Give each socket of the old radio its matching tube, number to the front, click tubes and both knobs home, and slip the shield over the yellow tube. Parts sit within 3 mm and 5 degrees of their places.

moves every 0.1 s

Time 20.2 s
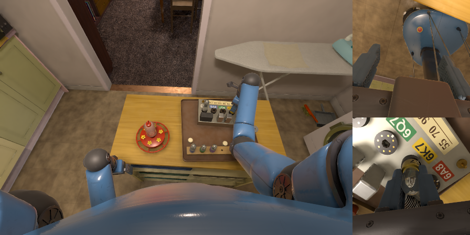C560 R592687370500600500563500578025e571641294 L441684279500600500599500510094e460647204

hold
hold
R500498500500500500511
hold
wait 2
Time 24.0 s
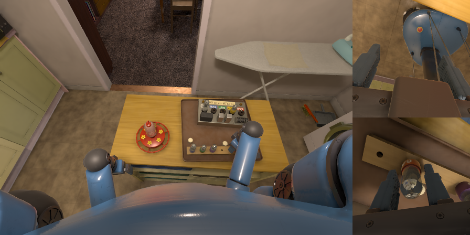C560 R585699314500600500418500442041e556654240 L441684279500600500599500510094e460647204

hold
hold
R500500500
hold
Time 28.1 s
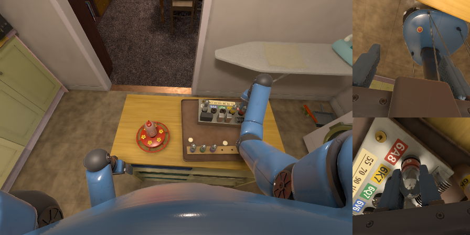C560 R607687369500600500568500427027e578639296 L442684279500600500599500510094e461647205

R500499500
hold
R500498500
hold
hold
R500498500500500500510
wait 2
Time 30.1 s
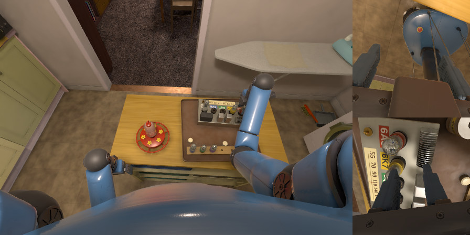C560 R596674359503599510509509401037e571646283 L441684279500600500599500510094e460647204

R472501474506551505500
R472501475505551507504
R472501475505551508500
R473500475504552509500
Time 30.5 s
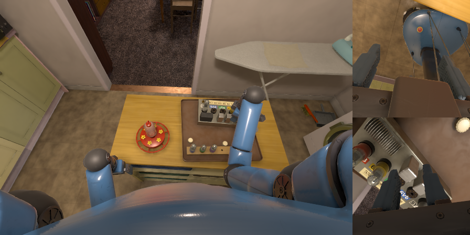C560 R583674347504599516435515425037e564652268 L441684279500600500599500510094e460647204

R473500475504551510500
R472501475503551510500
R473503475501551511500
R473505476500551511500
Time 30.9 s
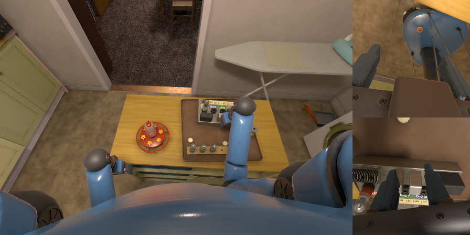C560 R571675336503598518400504494041e560654255 L441684279500600500599500510094e460647205

R473506477499551511500
R474506477499551511500
R474507477498550510500
R474507478497549509500
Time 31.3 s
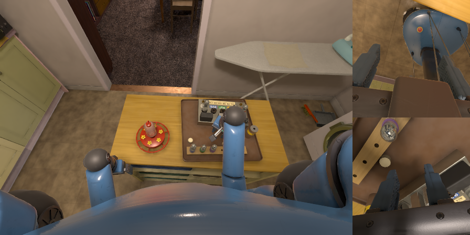C560 R559678325501599515425490566041e559654244 L441684279500600500599500510094e460647204

R474506478497549508500
R475507478497548508500
R476507479496546507500
R479505483496539506500
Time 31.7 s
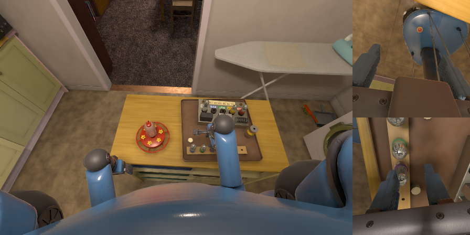C560 R548681316499599510490490599041e561653237 L441684279500600500599500510094e460647205

R486503488498527504500
R492502493499516502500
R496501497499507501500
hold
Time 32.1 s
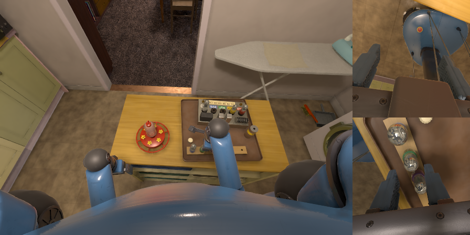C560 R543682312498600508518492598041e563653235 L441684279500600500599500510094e460647205

hold
R500504501499498499500
R500510501497495499500
R500518502495491499500
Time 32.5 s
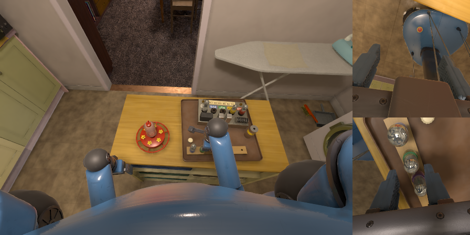C560 R543684312499600506515494599041e562653236 L441684279500600500599500510094e460647205

R500525503494488498500
R500528502496486498500
R500527500499486499500
R500520499500489500500
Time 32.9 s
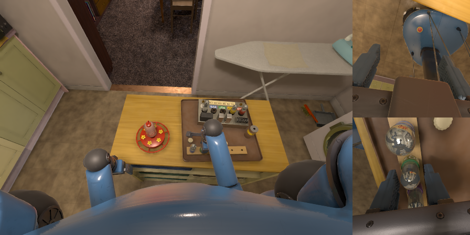C560 R543696313500600500494500600041e562653237 L441684279500600500599500510094e460647204

R500512499500494500500
R500505500500497500500
hold
R500500500
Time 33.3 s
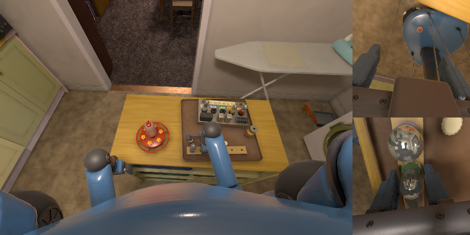C560 R543699313500600500488500599041e562653237 L441684279500600500599500510094e460647205

R500500500
R500500500500500500460
hold
hold
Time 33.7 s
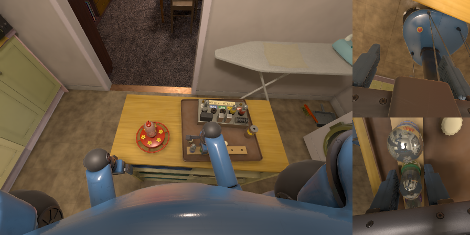C560 R543699313500600500488500599038e562653237 L441684279500600500599500510094e460647204

hold
hold
hold
R500498500
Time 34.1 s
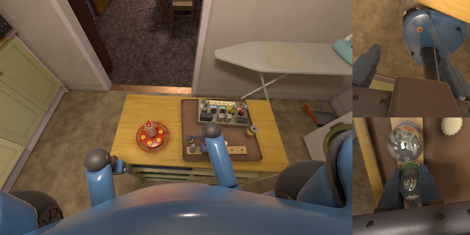C560 R543699313500600500488500599027e562653237 L441684279500600500599500510094e460647204

R500491500
R501482502501502501500
R506468509504507501500
R513454517508513502500
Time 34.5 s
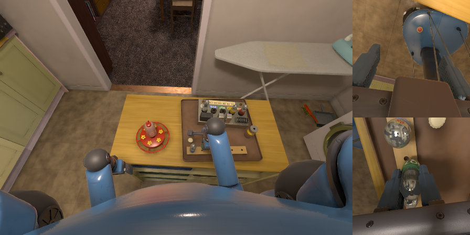C560 R545688316499600505496495600027e562653238 L441684279500600500599500510094e460647205

R521448528512522503500
R527450539515529504500
R530463547513533505500
R532477550508535505500
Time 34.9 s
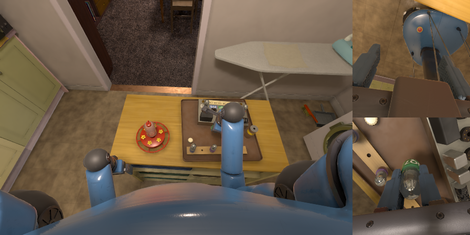C560 R557669334499597524541478589027e559654249 L441684279500600500599500510094e460647205

R532489553503535505500
R532498555499534506500
R532503555496534506500
R530507553492533505500
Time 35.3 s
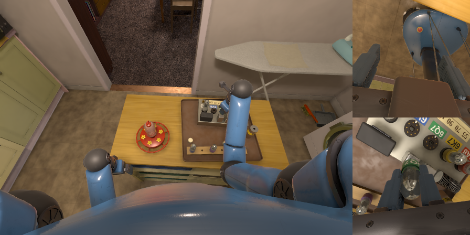C560 R571668358502598520582487556027e562651273 L441684279500600500599500510094e460647204

R524516544487526504500
R518525534484519504500
R511526522487512503500
R504522510495505501500
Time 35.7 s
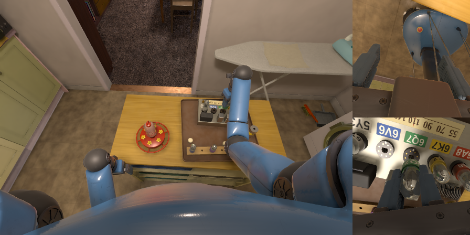C560 R579678371500600500594500535027e566641294 L441684279500600500599500510094e460647204

R500514502499502500500
R499506498
hold
hold
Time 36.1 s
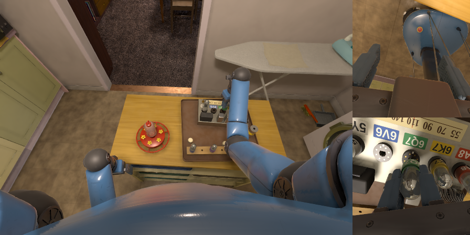C560 R579681371500600500594500533027e567641295 L441684279500600500599500510094e460647205

R499502500
R499506501500500500500
R500511500500501500500
R500511500
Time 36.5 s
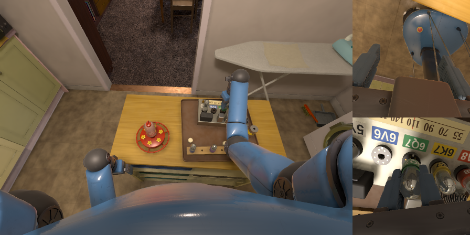C560 R578684371500600499595500533027e566641294 L441684279500600500599500510094e460647204

R500508499
R500507500
R500508500
R500509500
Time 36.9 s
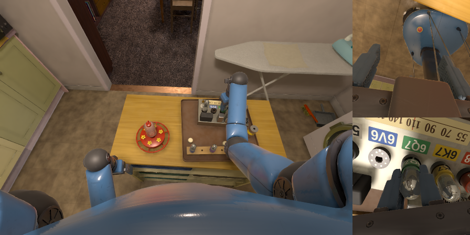C560 R578688371500600500595500533027e566642294 L441684279500600500599500510094e460647204

R500510500
R500513500
R500516500500500500500
R500516500
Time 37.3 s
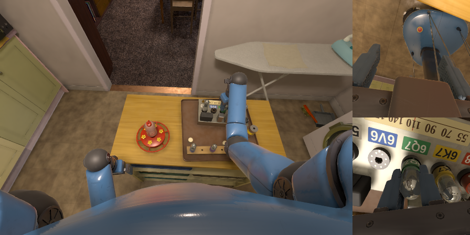C560 R579688373500600500595500533027e567642296 L442684280500600500599500510094e461647206

hold
hold
R500511499
R500506499
R500502499
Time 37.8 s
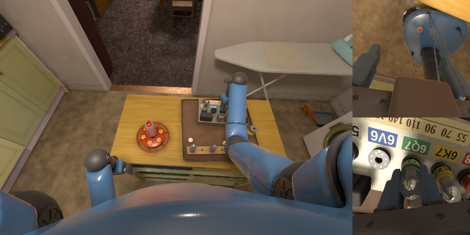C560 R579688372500600500595500533027e567642294 L442684279500600500599500510094e461647205

R500499500
R500498500
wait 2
R500498500500500500510
hold
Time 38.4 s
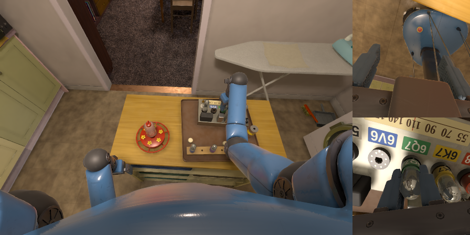C560 R578688371500600500595500533027e566642293 L441684279500600500599500510094e460647204

hold
hold
hold
hold
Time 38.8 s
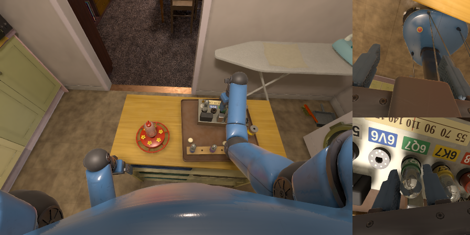C560 R578687371500600500595500533037e566642294 L441684279500600500599500510094e460647205

R500499499
R500495500
R500488500
R500480500
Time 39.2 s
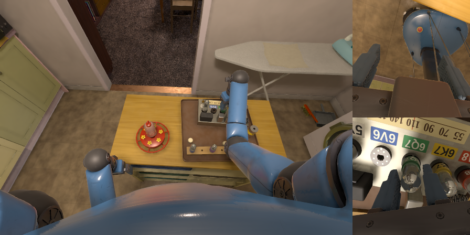C560 R578683371500600500595500533037e566642294 L441684279500600500599500510094e460647204

R499475498502499500500
R497474495505496499500
R492479488507488498500
R485485479508477497500
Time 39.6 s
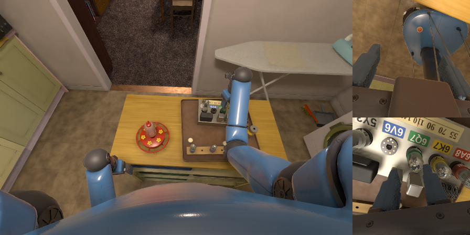C560 R576673368501600509589495545037e565643290 L441684279500600500599500510094e460647204

R477492470508465496500
R471498464506455494500
R469501461504450493504
R468502461503449492500
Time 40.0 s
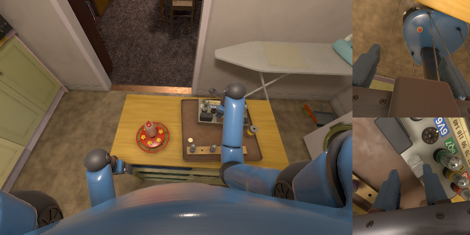C560 R563672352501598519539482590037e561651272 L441684279500600500599500510094e460647205

R468503462502449492500
R469505462500449492500
R469508462498449493500
R468510463498449493500
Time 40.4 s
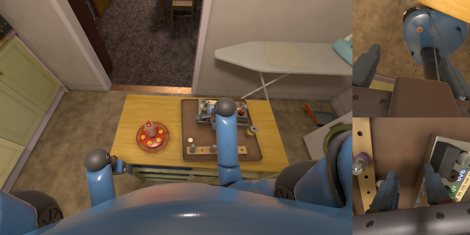C560 R549674335498598519461482590041e559654255 L441684279500600500599500510094e460647205

R468510463498449493500
R468510463497449493500
R470510465497451494500
R472510468497454495500
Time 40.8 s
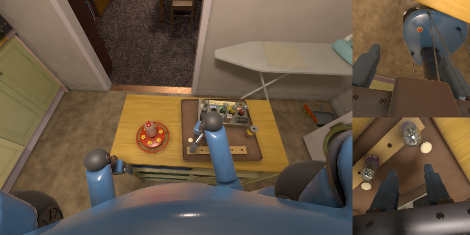C560 R536679319496599513408491538041e561654243 L441684279500600500599500510094e460647205

R477508474497463496500
R484505482498475498500
R491503491499486499500
R497501497
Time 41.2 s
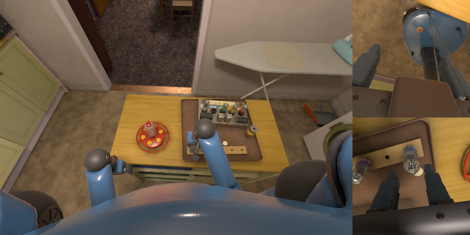C560 R529681312496599510400495505041e563653240 L441684279500600500599500510094e460647205

hold
hold
R500504501499497500500
R499510501497492498500
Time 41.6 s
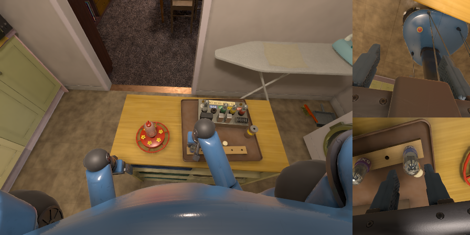C560 R529682312496600508400496502041e563653240 L441684279500600500599500510094e460647205

R499519502494485496500
R499527503493479496500
R499531502495477497500
R499529501498478499500
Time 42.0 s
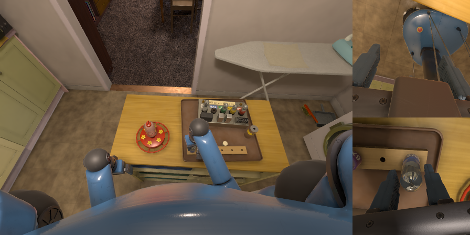C560 R529694313500600499404500471041e562654243 L442684279500600500599500510094e461647204

R500521500500483500500
R500512499501489500500
R500506499
hold
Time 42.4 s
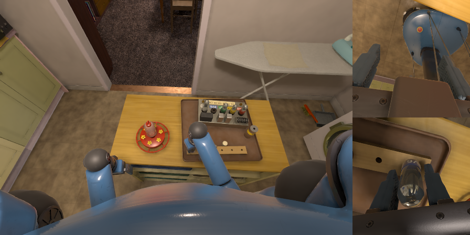C560 R529699313500600500409500458041e562654242 L441684279500600500599500510094e460647205

hold
hold
R500499500500500500460
hold
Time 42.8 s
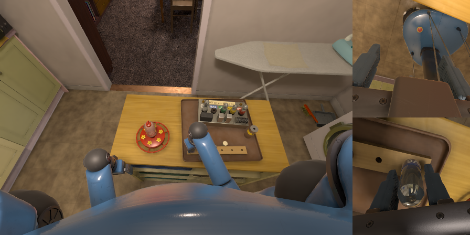C560 R529699313500600500409500458041e563654241 L441684279500600500599500510094e460647204

hold
R500500500
hold
hold
R500497500
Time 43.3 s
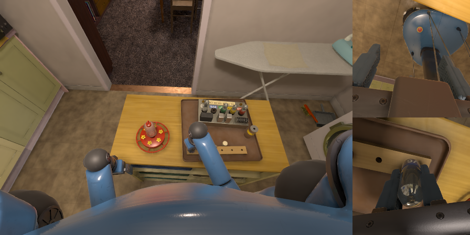C560 R529699313500600500409500458030e563654242 L441684279500600500599500510094e460647204

R500491501
R503481504500506501500
R507470509501515501500
R511461517505526503500
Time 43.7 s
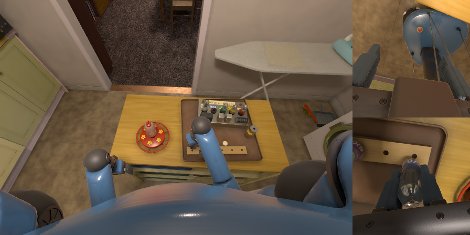C560 R531689316499600502404499473030e561654244 L441684279500600500599500510094e460647205

R516457524510538506500
R520456527513546508500
R522458530513549510500
R522465532510550511500
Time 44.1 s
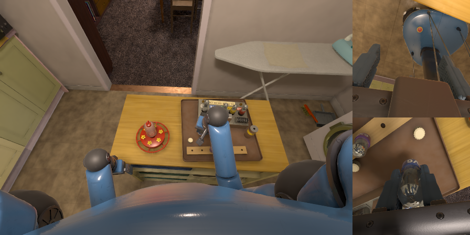C560 R540670329493597523410484541030e560654247 L441684279500600500599500510094e460647205

R521476533506550512500
R520486535502550512500
R520495536499550512500
R521499536498550512500
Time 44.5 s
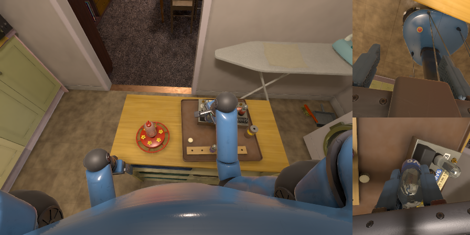C560 R549665344497596529468472590030e558653259 L441684279500600500599500510094e461647204

R521500536498550512500
R520502536496550512500
R520508537493550511500
R519516536489546508500
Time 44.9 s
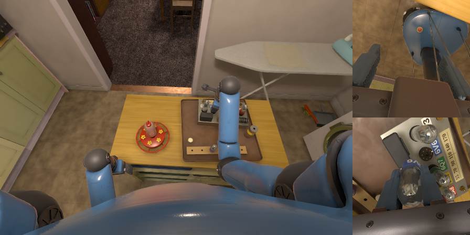C560 R558667361500598521545481588030e559650276 L441684279500600500599500510094e460647205

R516525532485540505500
R513530529483534503500
R510526521488526502500
R507519513496518501500
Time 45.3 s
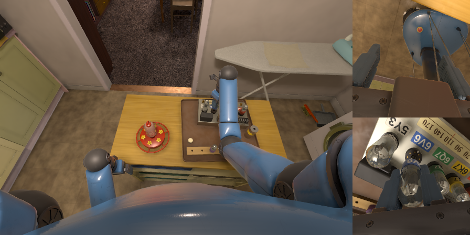C560 R564679372500600500581500559030e561642294 L441684279500600500599500510094e460647204

R503511505500509500500
hold
R500500498500500500500
hold
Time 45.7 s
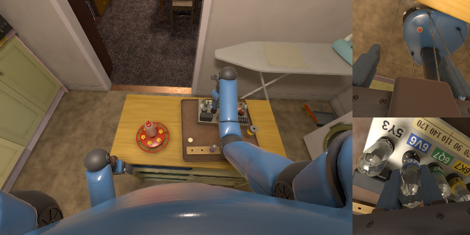C560 R565681373500600500584500555030e561641295 L441684279500600500599500510094e460647205

hold
R500505500
R500509499
R500509499
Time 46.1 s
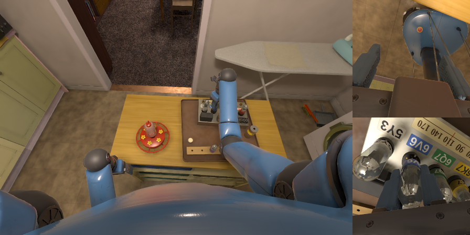C560 R565684372500600500583500555030e561642294 L441684279500600500599500510094e460647204

R500508500
R499508500
R499508500
R500508500
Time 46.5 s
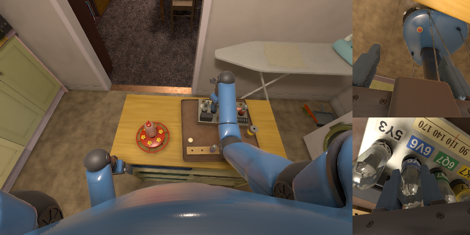C560 R564687373500600500583500555030e561642294 L441684279500600500599500510094e460647204

R500509500
R500511499
R500515499
R500515500
